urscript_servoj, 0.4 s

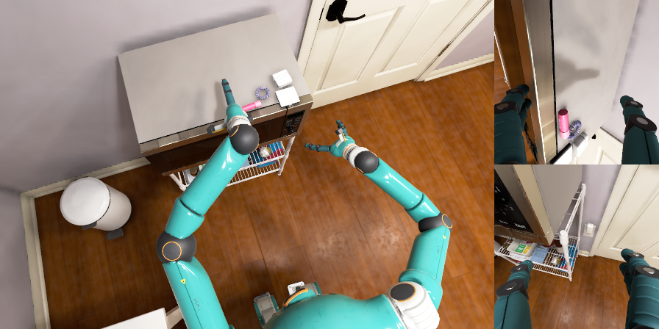R joints 50 60 -18 104 -137 59 -68, 654 -298 71, 74 15 -66, 27 -96 7, 126, tips 0 -75 146, 12 74 147, -12 74 147. L joints 126 39 -70 67 -116 75 56, 741 32 336, 72 -6 -69, 69 1 72, 126, tips 0 75 146, 12 -77 145, -12 -77 145. Torso joints 397. Camera 308 122 1198, 28 -9 -96, -31 -95 0
servoj([0.8680, 1.0417, -0.3078, 1.8108, -2.3845, 1.0311, -1.1935]) # right
rq_move(0) # right
set_thumb([0.000, -0.075, 0.146]) # right
set_index([0.012, 0.074, 0.147]) # right
set_middle([-0.012, 0.074, 0.147]) # right
servoj([2.1927, 0.6886, -1.2145, 1.1655, -2.0319, 1.3112, 0.9856]) # left
rq_move(0) # left
set_thumb([0.000, 0.075, 0.146]) # left
set_index([0.012, -0.077, 0.145]) # left
set_middle([-0.012, -0.077, 0.145]) # left
set_torso([0.397])

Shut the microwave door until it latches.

servoj([0.8683, 1.0415, -0.3081, 1.8089, -2.3835, 1.0299, -1.1948]) # right
rq_move(1) # right
servoj([2.2408, 0.7745, -1.1619, 1.3572, -1.9124, 1.4892, 1.0338]) # left
set_index([0.012, -0.073, 0.147]) # left
set_middle([-0.012, -0.073, 0.147]) # left
